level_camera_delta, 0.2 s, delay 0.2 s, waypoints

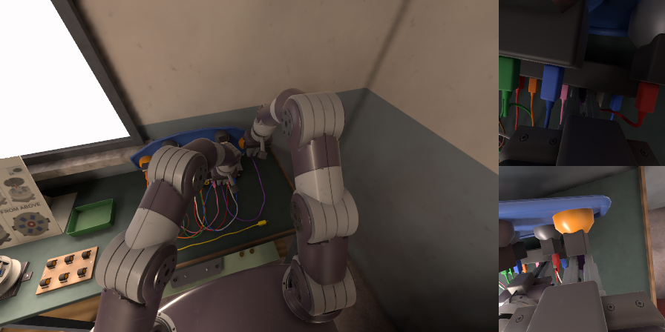R 5 547 571, -24 94 26, 94 16 29, 12. L -122 653 505, -24 94 25, 94 17 29, 12. Base. Camera 696, 0 74 67, 100 0 0

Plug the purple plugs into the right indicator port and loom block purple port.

R500502497502502501488 L501501498504500501488 B502500501
